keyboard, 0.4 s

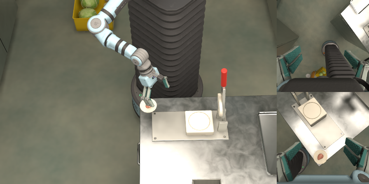R 0 1596 1055, 34 89 -30, -62 -3 -79, 120. L 592 1326 1411, 0 100 0, -71 0 -70, 120. Camera 1760, -5 83 56, 100 6 0

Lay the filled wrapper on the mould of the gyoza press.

R> a2 f9 w4
